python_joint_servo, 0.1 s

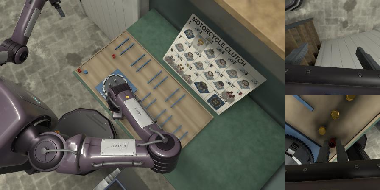R joints 89 56 -125 126 -60 -20 29, 312 -219 36, 0 0 -100, -82 -57 0, 15. L joints 26 12 8 86 18 -114 -59, 545 370 127, 0 1 -100, 50 87 0, 110. Torso joints 829. Base. Camera 221 -412 1056, 21 15 -97, 60 -80 1
right.servo_j([1.556, 0.983, -2.175, 2.191, -1.051, -0.351, 0.513])
right.gripper.move(0.015)
left.servo_j([0.446, 0.211, 0.134, 1.499, 0.314, -1.988, -1.026])
left.gripper.move(0.110)
torso.move(0.829)
base.move(0.000, 0.000, 0.000)

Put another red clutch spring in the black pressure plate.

right.servo_j([1.562, 0.985, -2.171, 2.198, -1.060, -0.346, 0.520])
right.gripper.move(0.000)
